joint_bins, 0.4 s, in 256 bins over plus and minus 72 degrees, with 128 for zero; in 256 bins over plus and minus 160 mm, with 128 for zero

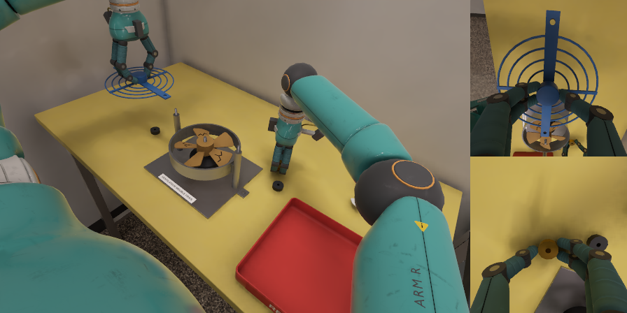R joints 124 14 -77 47 93 -91 -148, 580 106 17, 0 0 -100, -89 -46 0, 29, tips 0 -25 146, 12 21 146, -12 20 146. L joints 11 113 35 91 -69 104 18, 436 475 182, 1 0 -100, 100 2 1, 26, tips 0 22 145, 12 -20 146, -12 -21 146. Torso joints 350. Base. Camera 111 -101 488, 58 44 -68, 65 -76 7

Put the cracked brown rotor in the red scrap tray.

135 128 133 125 130 120 126 102 128 123 128 128 134 128 128 134 128 128 128 128 128 128 128 128 23 128 128 128 128 128 128 128 128 128 128 128 128 128
